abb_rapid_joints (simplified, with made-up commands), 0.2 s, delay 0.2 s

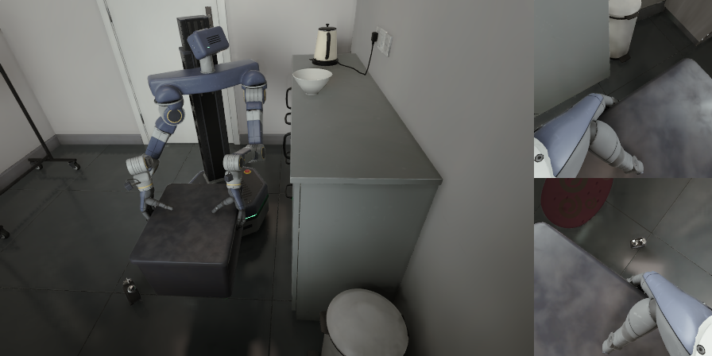R joints 87 37 -63 106 43 -102 113, 427 -379 518, 51 56 -65, -19 -67 -72, 96, tips 15 -12 123, 21 106 124, 4 107 125, -13 107 122, -28 104 102. L joints -28 43 -12 68 4 -83 101, 553 -145 510, 4 -71 -70, -62 -57 54, 96, tips 15 11 123, 21 -109 123, 4 -109 124, -12 -107 121, -28 -104 102. Torso joints 200. Camera 1431 -327 1353, -74 32 -59, 42 91 -4
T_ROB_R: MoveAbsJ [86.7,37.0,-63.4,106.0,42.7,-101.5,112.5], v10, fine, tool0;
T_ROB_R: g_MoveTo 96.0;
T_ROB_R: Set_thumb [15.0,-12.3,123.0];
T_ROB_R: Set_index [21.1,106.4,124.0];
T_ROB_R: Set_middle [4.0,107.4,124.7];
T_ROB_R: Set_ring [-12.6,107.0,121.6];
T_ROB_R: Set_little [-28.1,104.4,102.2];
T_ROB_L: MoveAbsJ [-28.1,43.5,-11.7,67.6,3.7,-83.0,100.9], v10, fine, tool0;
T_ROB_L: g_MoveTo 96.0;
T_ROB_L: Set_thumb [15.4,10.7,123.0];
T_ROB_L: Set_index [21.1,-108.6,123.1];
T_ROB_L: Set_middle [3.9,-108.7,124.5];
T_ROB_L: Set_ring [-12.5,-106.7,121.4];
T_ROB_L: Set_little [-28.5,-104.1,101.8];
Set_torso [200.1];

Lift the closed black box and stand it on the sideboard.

T_ROB_R: MoveAbsJ [86.5,34.6,-63.9,105.8,44.7,-98.9,111.3], v200, fine, tool0;
T_ROB_R: g_MoveTo 89.2;
T_ROB_R: Set_thumb [14.9,-12.0,123.1];
T_ROB_R: Set_index [21.0,80.4,129.0];
T_ROB_R: Set_middle [4.1,75.5,124.8];
T_ROB_R: Set_ring [-12.6,103.8,122.1];
T_ROB_L: MoveAbsJ [-29.6,43.1,-11.5,67.0,6.5,-80.8,100.7], v200, fine, tool0;
T_ROB_L: g_MoveTo 89.2;
T_ROB_L: Set_thumb [13.3,6.4,123.7];
T_ROB_L: Set_index [21.9,-91.8,128.1];
T_ROB_L: Set_middle [4.1,-73.7,124.5];
T_ROB_L: Set_ring [-11.6,-93.1,124.0];
Set_torso [242.2];
